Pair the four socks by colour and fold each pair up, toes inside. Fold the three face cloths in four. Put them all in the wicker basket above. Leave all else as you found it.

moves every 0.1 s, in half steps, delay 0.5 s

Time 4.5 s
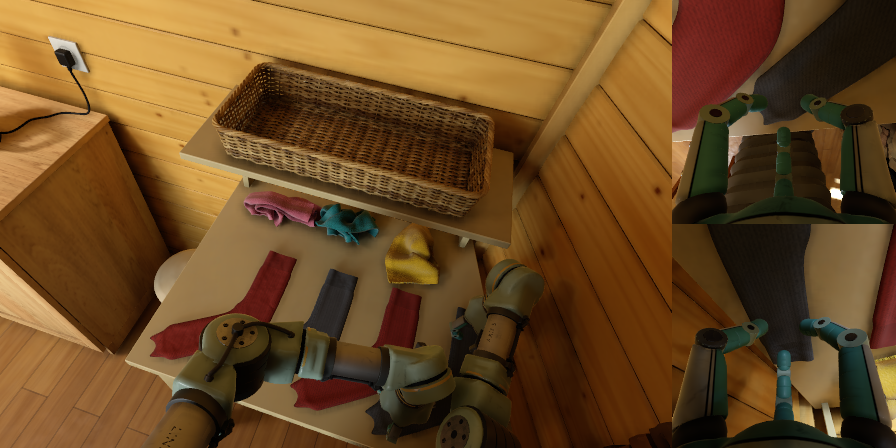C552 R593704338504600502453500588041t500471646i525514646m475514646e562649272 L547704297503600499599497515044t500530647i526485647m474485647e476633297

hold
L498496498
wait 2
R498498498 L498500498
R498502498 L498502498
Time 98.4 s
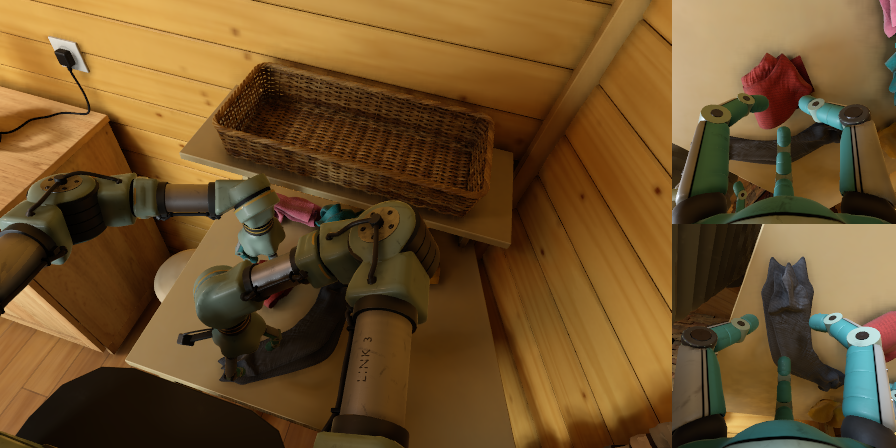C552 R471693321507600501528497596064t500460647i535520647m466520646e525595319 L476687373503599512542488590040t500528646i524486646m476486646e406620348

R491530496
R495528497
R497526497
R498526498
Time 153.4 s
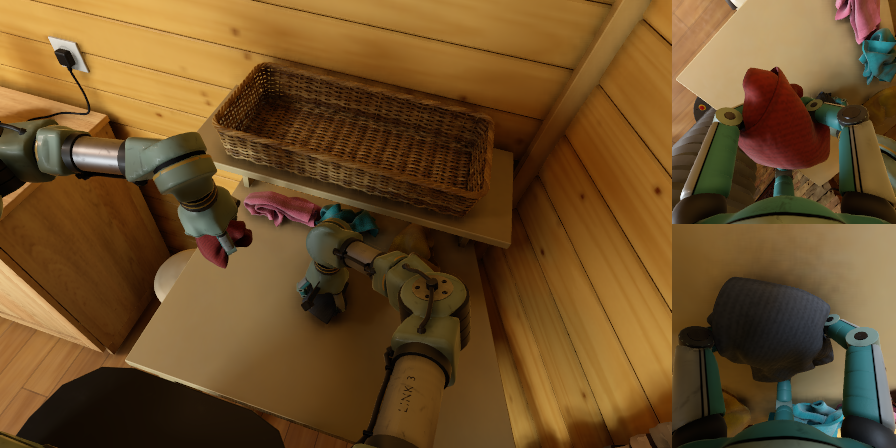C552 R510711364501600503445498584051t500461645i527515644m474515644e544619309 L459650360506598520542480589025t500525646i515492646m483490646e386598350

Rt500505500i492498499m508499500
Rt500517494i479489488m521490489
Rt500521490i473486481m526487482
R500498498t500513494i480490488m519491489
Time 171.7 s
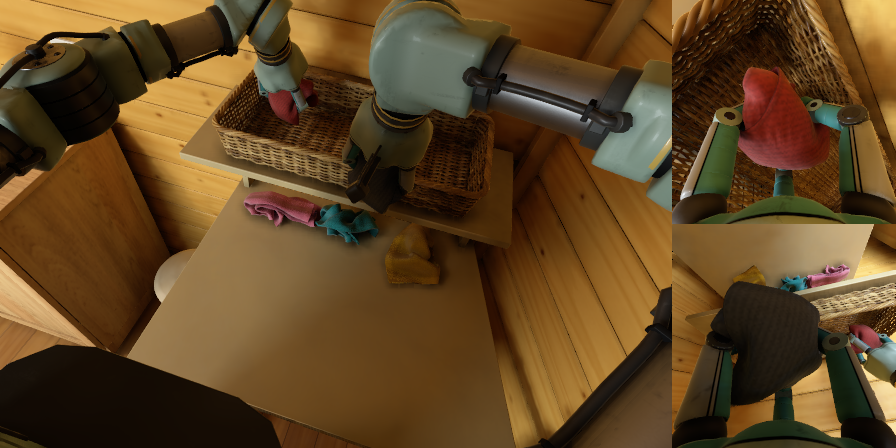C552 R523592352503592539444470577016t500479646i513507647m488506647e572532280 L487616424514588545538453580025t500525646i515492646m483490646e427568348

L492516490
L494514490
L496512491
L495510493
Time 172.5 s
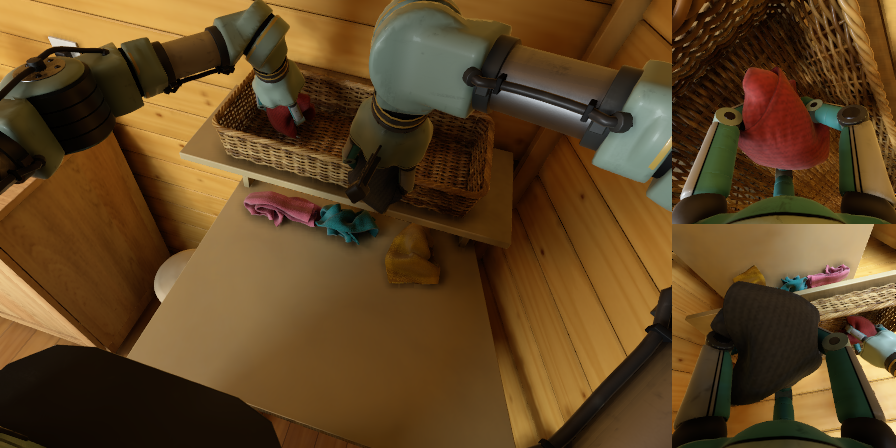C552 R523592352503592539444470577016t500479646i513507647m488506647e572532280 L485623423514588545538453580025t500525646i515492646m483490646e424573349

hold
hold
hold
hold
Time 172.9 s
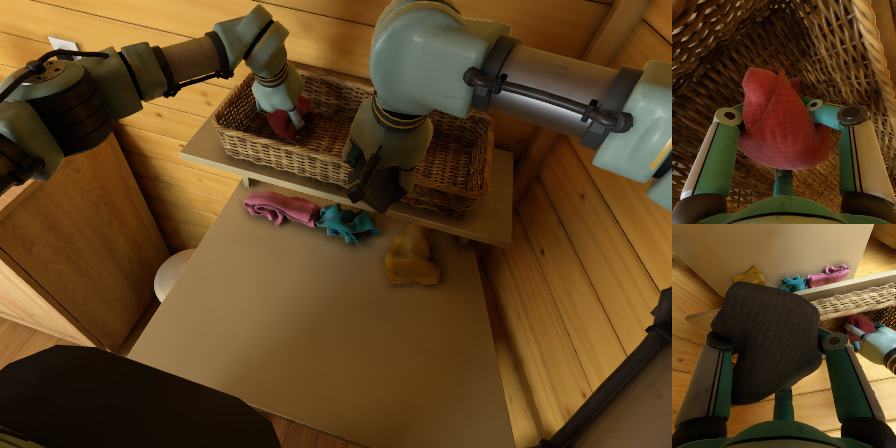C552 R523592352503592539444470577016t500479646i513507647m488506647e572532280 L485625422514588545538453580025t500525646i515492646m483490646e423574349

L495496495
Le507512495
hold
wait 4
Lt500506501i505497501m496497501
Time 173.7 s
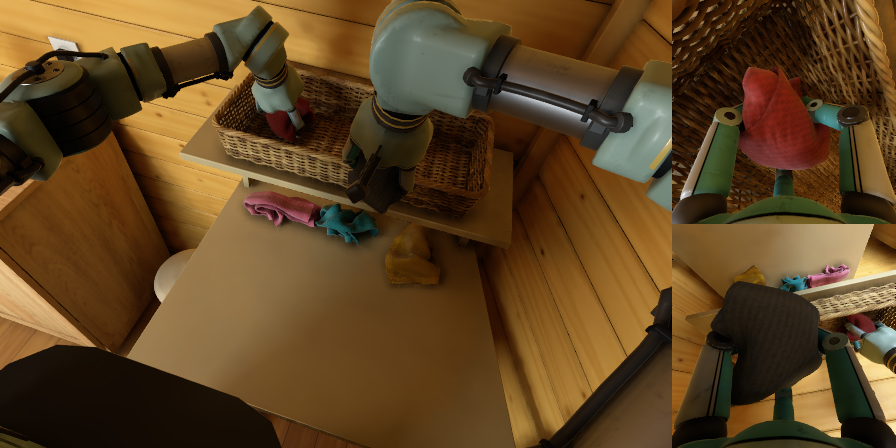C552 R523592352503592539444470577016t500479646i513507647m488506647e572532280 L485625422514588545538453580025t500525646i515492646m483490646e422574349

Lt500519502i520488502m481489502
Lt500528501i531482501m471483501
Lt500525499i528483499m473485499
hold
hold
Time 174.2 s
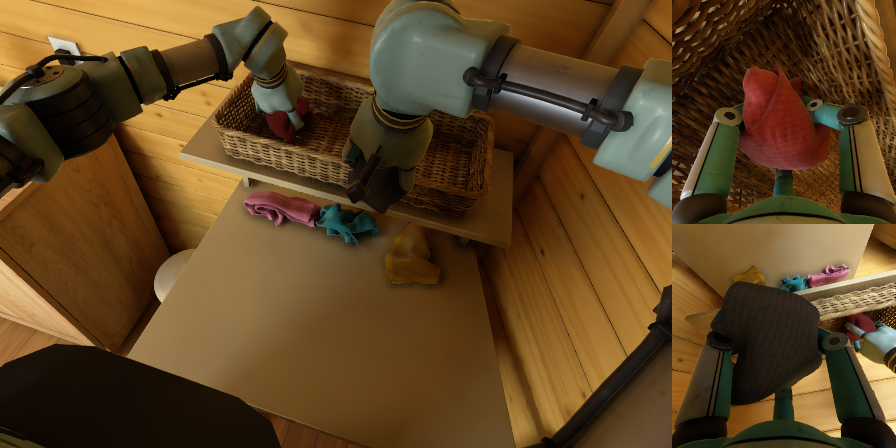C552 R523592352503592539444470577016t500479646i513507647m488506647e572532281 L485625422514588545538453580025t500525646i515492646m483490646e422575349

hold
Lm499499500
hold
hold
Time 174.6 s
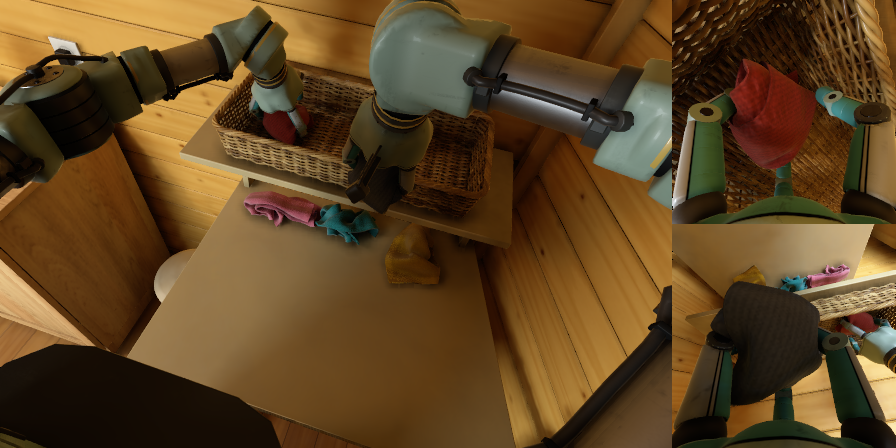C552 R523592352503592539444470577016t500479646i513507647m488506647e572532281 L485625422514588545538453580082t500551647i541476648m459476648e422575349

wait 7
L497496497
hold
hold
hold
hold
hold
hold
L497496495
hold
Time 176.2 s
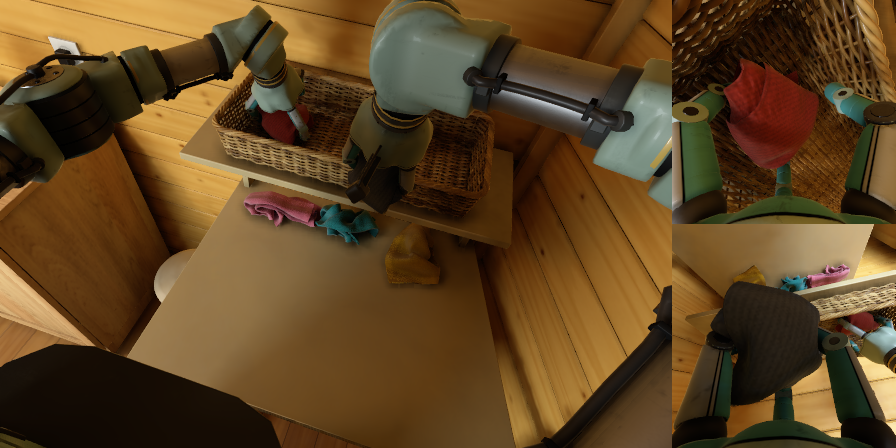C552 R523592352503592539444470577016t500479646i513507647m488506647e572532281 L485625422514588545538453580098t500557646i549471647m451472647e423575349

hold
L497496497
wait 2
L497494495
hold
L497492495
L495490495
L495482493
L494476489
L495466487
L493460484
L491454484
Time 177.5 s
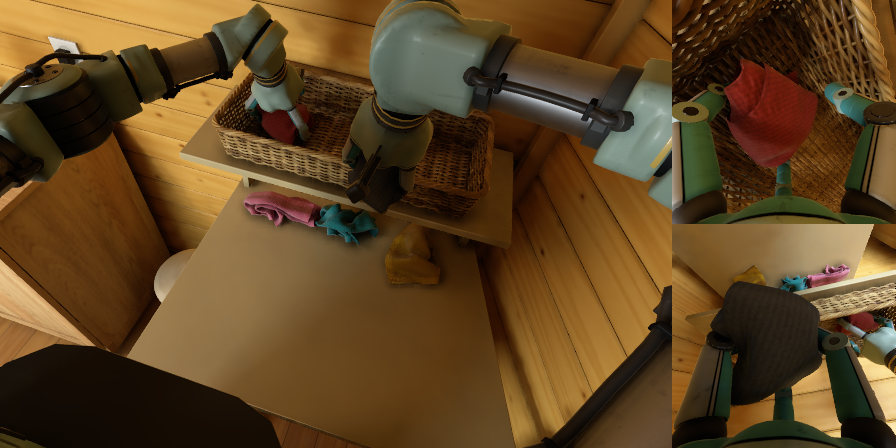C552 R523592352503592539444470577016t500479646i513507647m488506647e572532281 L485624422514588545538453580098t500557646i549471647m451472647e422575349

L490452481
L490448481
L492446480
L492446482
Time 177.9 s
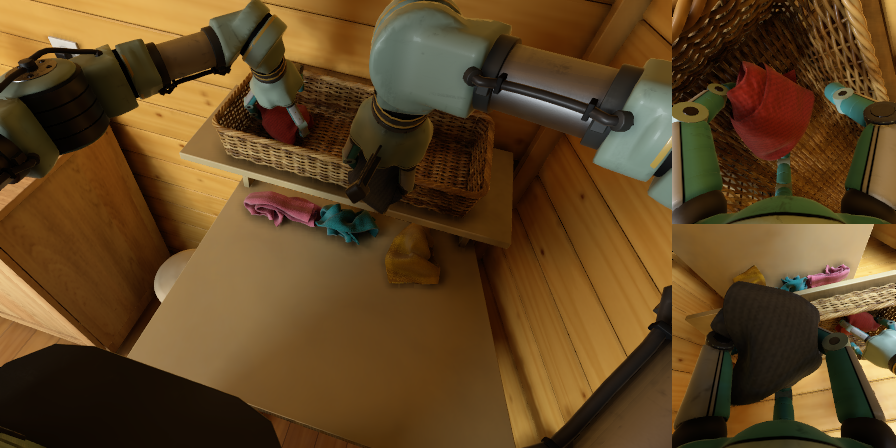C552 R523592352503592539444470577016t500479646i513507647m488506647e572532281 L485621421514588545538453580098t500557646i549471647m451472647e421573350

L492446482
L492450482
L492452482
L493458484
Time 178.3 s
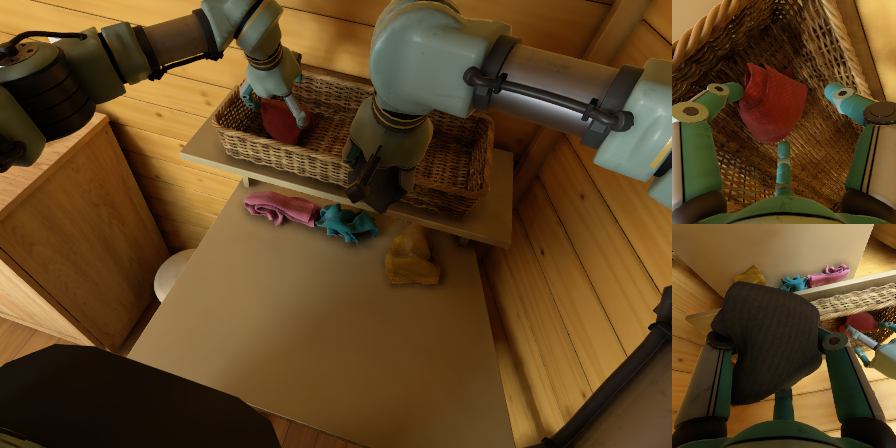C552 R523592352503592539444470577016t500479646i513507647m488506647e572532281 L484614419514588545538453580098t500557646i549471647m451472647e418569350

L493462486
L494472489
L496478491
hold
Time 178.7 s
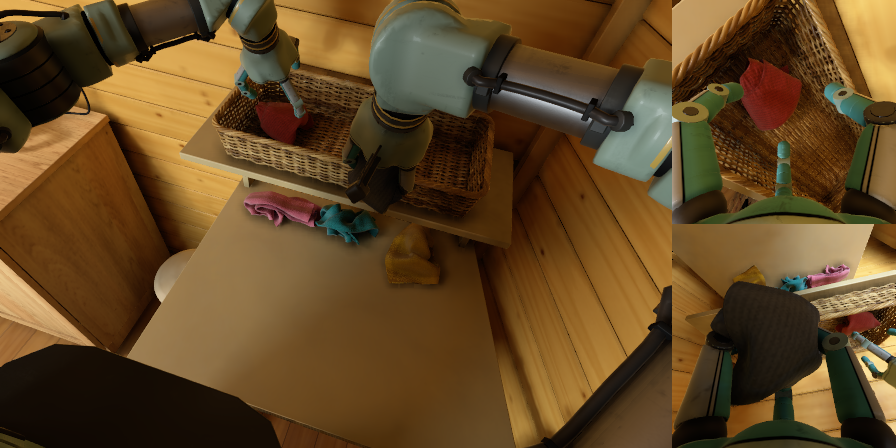C552 R523592352503592539444470577016t500479646i513507647m488506647e572532281 L483605416514588545538453580098t500557646i549471647m451472647e416563351

hold
L497496497
hold
hold
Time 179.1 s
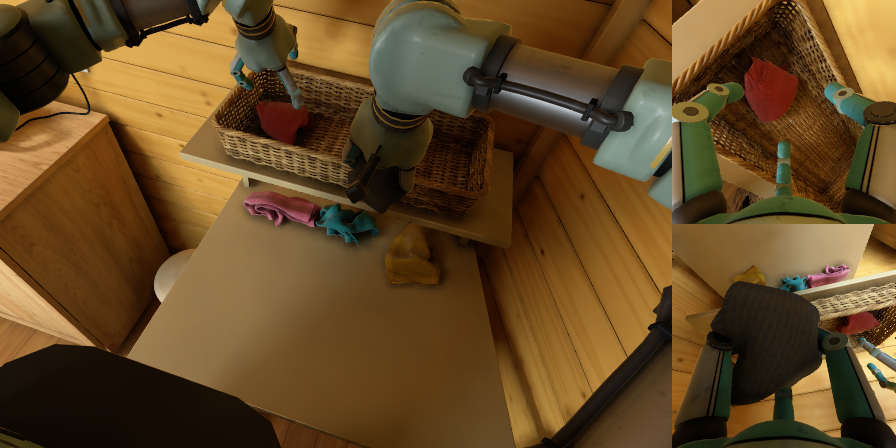C552 R523592352503592539444470577016t500479646i513507647m488506647e572532281 L482599414514588545538453580098t500557646i549471647m451472647e414559350

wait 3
Lt500498500i499501500m501500500
R502496502 L496498491t500490500i492505500m508505500
R507496508 L493496484t500488500i490506500m511506500
R516494520503502497500 L487496473i490506500m510506500
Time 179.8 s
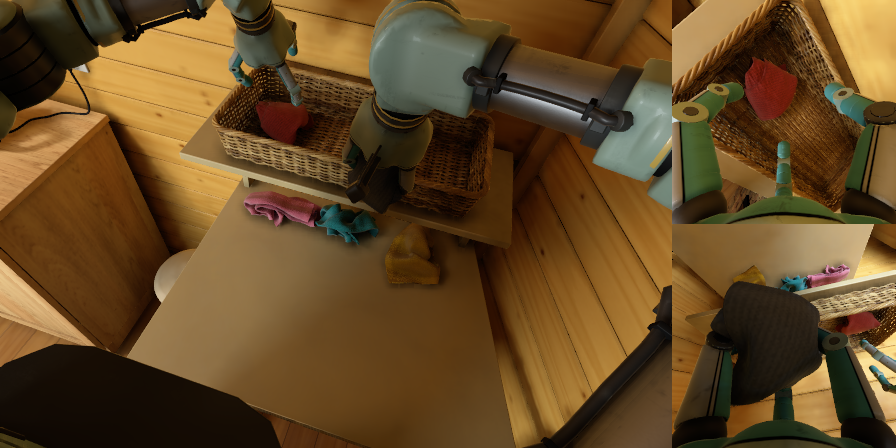C552 R523592352503592539444470577016t500479646i513507647m488506647e572532281 L482598414514588545538453580098t500557646i549471647m451472647e414558350

R527494528503502495500 L482494461t500489500i490506500m510506500
R534492540504502493500 L476494448t500492499i489507498m511506498
R543490548504502493500 L472494439t500499500i498501500m502501500
R547490555504502491500 L470494428t500497500i495503499m505503499
R553490558504502491500 L467492423t500483496i481511494m519511494
R554490561504502491500 L464492419t500498501i500500501m500500501
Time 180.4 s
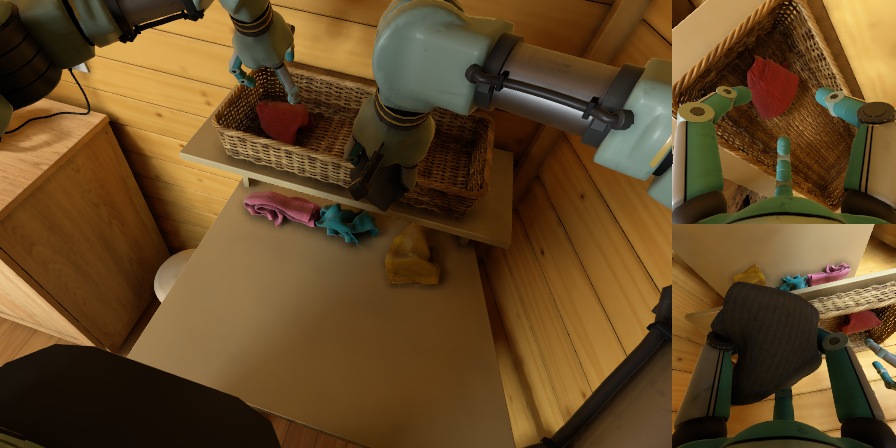C552 R524592353503592539444469577016t500479646i513507647m488506647e572532281 L481598412514588545538453580077t500546646i540477647m460477647e412558351

R554490561504502493500 L464492419
R551490558 L465494417t500508502i510494503
R549492556503500497500 L466494419
R545496555 L467494423
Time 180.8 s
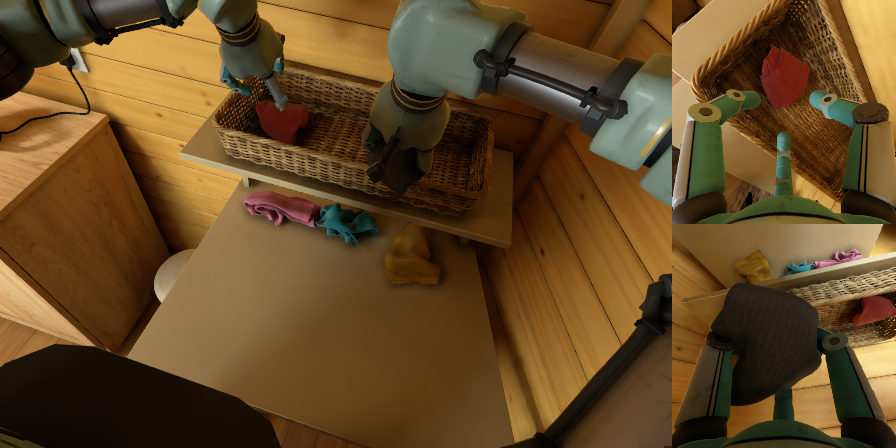C552 R531591361508591540444470578016t500479646i513507647m488506647e572534283 L477597403514588546538453579062t500540646i533481646m467481646e404558351

R545500555 L469494428
R545504557 L473494437
R547506557 L477496446
R549510560 L481498455
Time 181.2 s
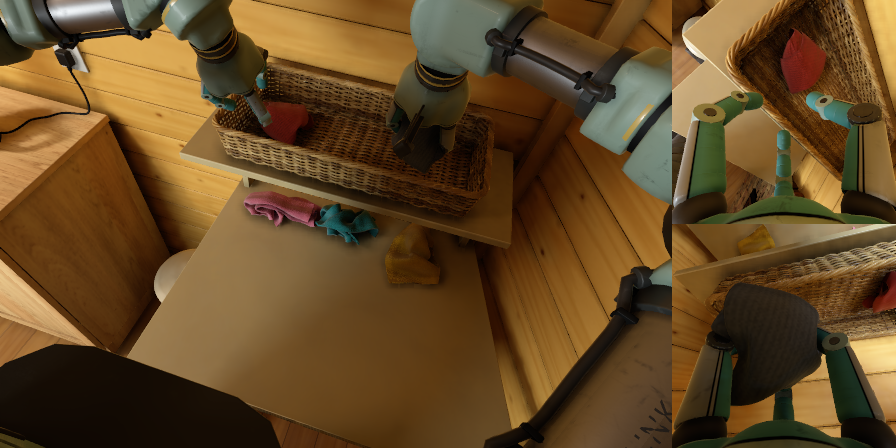C552 R541590372512590542444472578016t500479646i512507647m488506647e570537286 L472597390514588546538453579057t500537647i531482647m469482647e395556351

R547512559 L484504462
R545514559 L485510466500502502500
R542518554 L486516468
R538518549 L486522468500504502500
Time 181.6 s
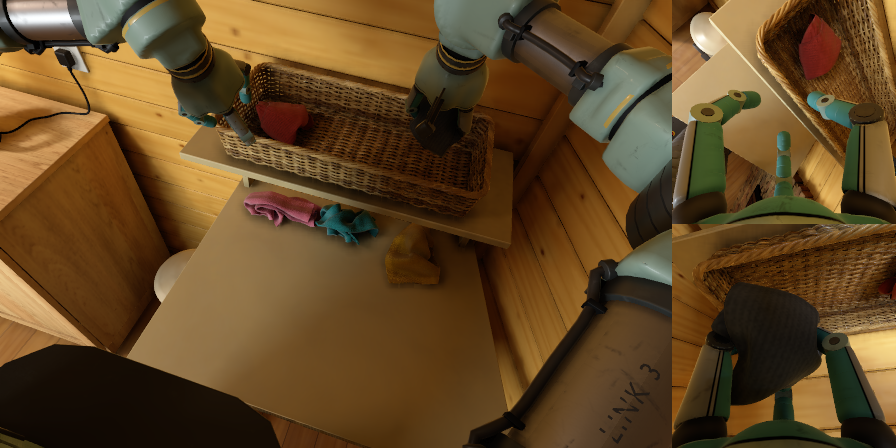C552 R548590381512590542443472577016t500479646i512507647m488506647e568541291 L467596378514588546538453579060t500538646i533481647m467481647e389555350

R534520542 L486526468500504502500e491526502
R526520532 L486532468499506504500
R518522522 L486536470499506504500
R510524512 L488540471499508504500
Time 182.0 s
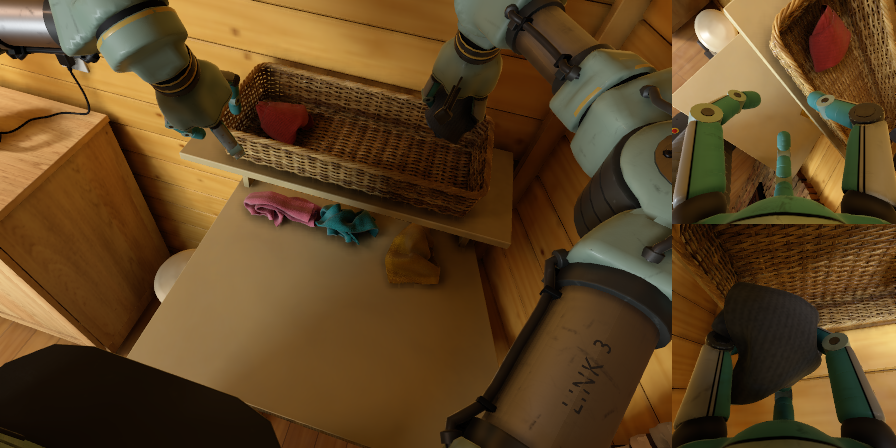C552 R557592392512590542443472577016t500479646i512507647m488506647e563546297 L464597372514588546538453579060t500538646i533481647m467481647e387554349

R507526506 L487542473499508504500
R504532501 L490544471499508504500
R502536498 L489548473497508505500
R500540498 L491548476499508506500
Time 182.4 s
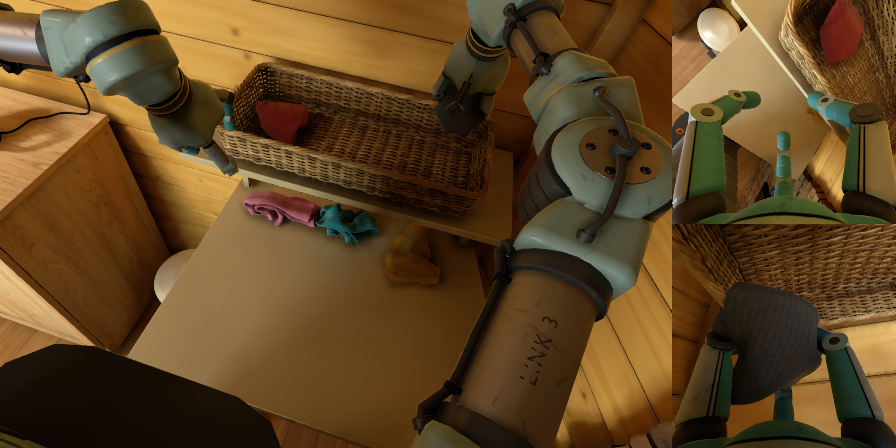C552 R563596400512590542443472577016t500479646i512507647m488506647e555551304 L462601367514588545541453578060t500538646i533481647m467481647e385557349

R500542498 L491548477499508504500
R500542498 L491548477499508504500
R501540496 L490546479499508504500
R499536496 L492544480499506504500
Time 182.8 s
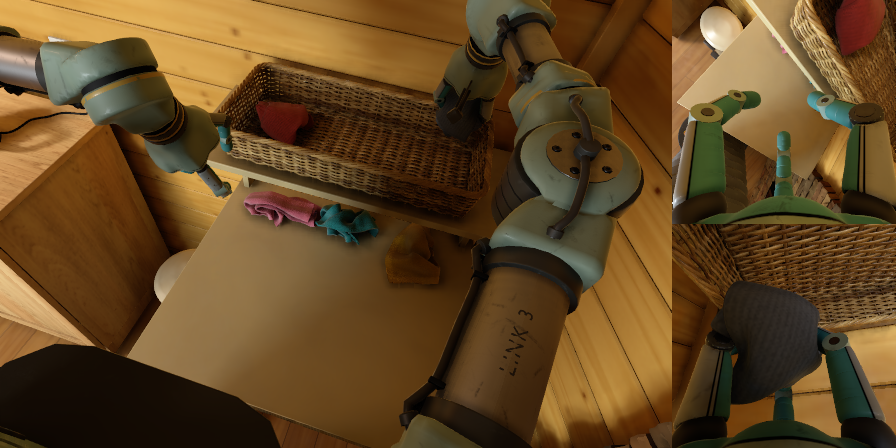C552 R565601403512590542443472577016t500479646i512507647m488506647e553554307 L460608363514589544546455577060t500538646i533481647m467481647e384561349

R499532494 L492540482499506504500
R497528493 L494536482499506504500
R498526489 L495534485499506504500
R497524487 L496528489500506502500
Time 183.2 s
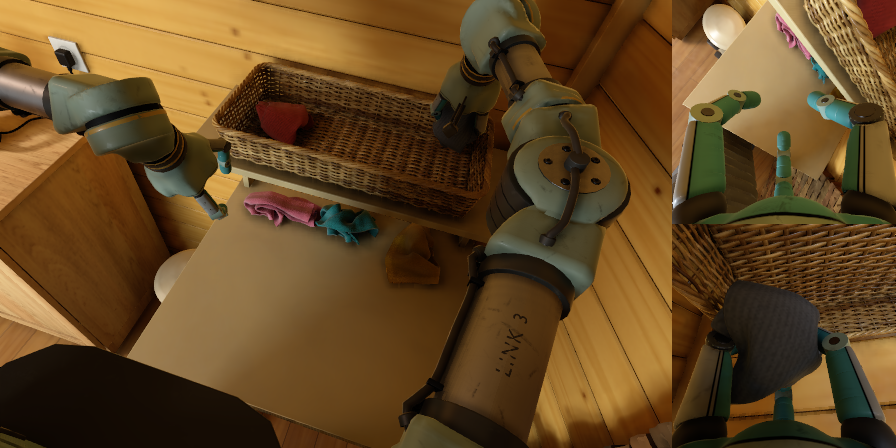C552 R565608403512590542443471577016t500479646i512507647m488506647e553558307 L459617359513589543550457575060t500538646i533481647m467481647e383566350

R493522484e507510497 L496524489500504502500
R494522482e507506495 L496516491
R492520478 L497510493500502502500
R493520476
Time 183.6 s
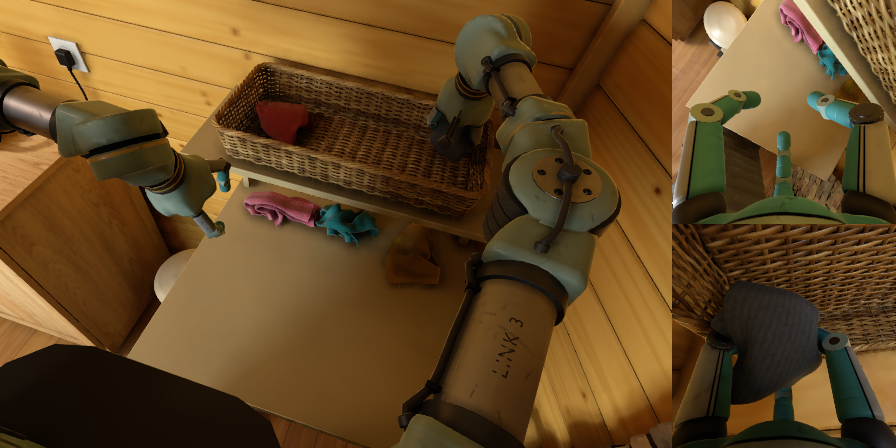C552 R565614403512590542443471577016t500479646i512507647m488506647e554562307 L458624357513590542554459573060t500538646i533481647m467481647e383570350

R491516476
R493514476
R492514478
R494512478 L498498498
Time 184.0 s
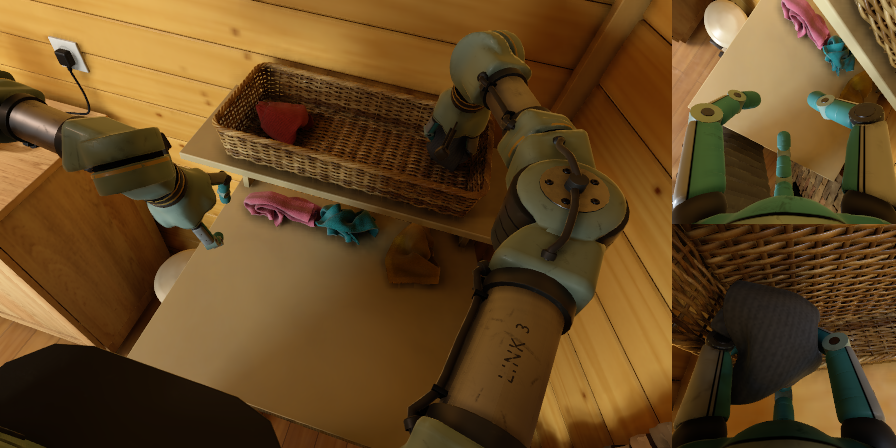C552 R565618402513590542443472577016t500479646i512507647m488506647e556563305 L457629355513590541556459572060t500538646i533481647m467481647e383573349

R494510482
R495506485
R496504489
hold
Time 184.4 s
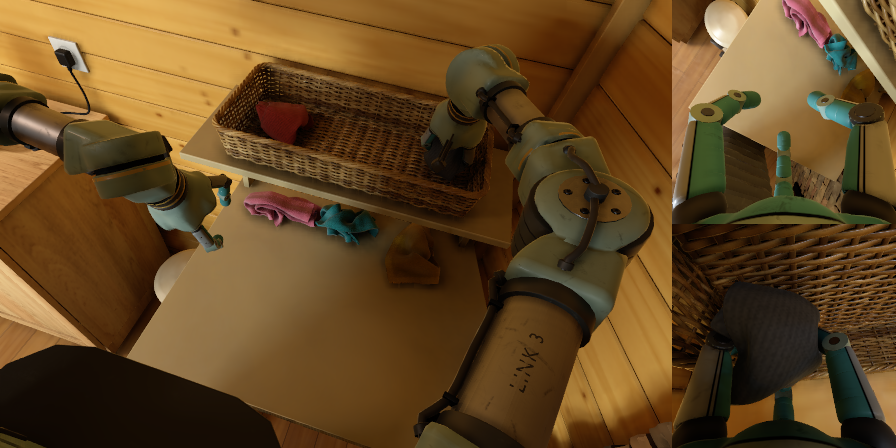C552 R564622399513590542443471577016t500479646i512507647m488506647e560563302 L457630355512591541557460572060t500538646i533481647m467481647e383573349

hold
hold
R497496495
hold
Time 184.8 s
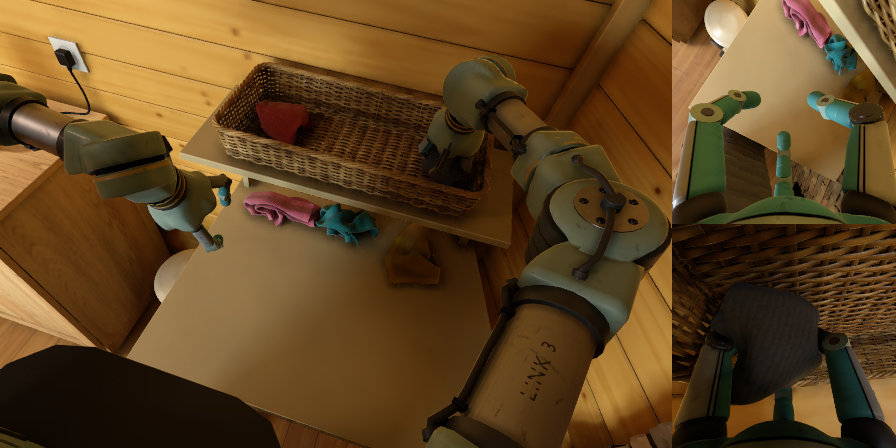C552 R563624396513590543443471577016t500479646i512507647m488506647e563564300 L457630355512591541557460572060t500538646i533481647m467481647e383573349

L500498498
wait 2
Rt500497500i501501500m498502500
Rt500484501i516509502m484510502
Rt500470501i531518501m469519501
Rt500470499i533519499m467520499
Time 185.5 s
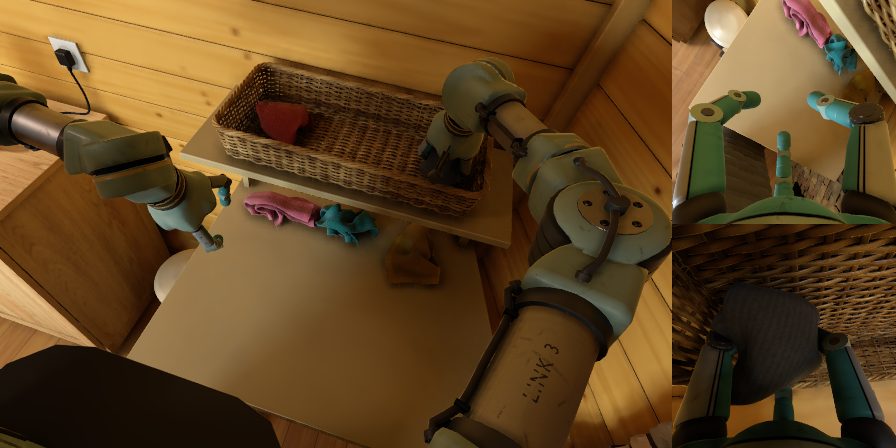C552 R563625396513590542443471577016t500479646i512507647m488506647e564564300 L457630355512591541557460572060t500538646i533481647m467481647e383573349

Rt500480499
Rm488507498
hold
hold
hold
